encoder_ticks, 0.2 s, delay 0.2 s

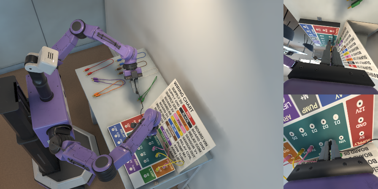R joints 130 51 54 97 -34 -103 71, 514 -274 74, -3 1 -100, 3 100 1, 10. L joints 123 28 72 88 -15 -64 -27, 513 -48 194, 0 -71 -71, 100 0 0, 10. Torso joints 554. Base. Camera 205 -811 1454, 22 49 -84, 95 -32 6
3522,2627,2664,3151,1667,879,2853,10,3442,2369,2872,3048,1879,1318,1742,10,554,0,0,2048

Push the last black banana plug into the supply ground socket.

3502,2632,2664,3159,1644,898,2849,0,3440,2368,2872,3046,1879,1318,1741,0,554,0,0,2048
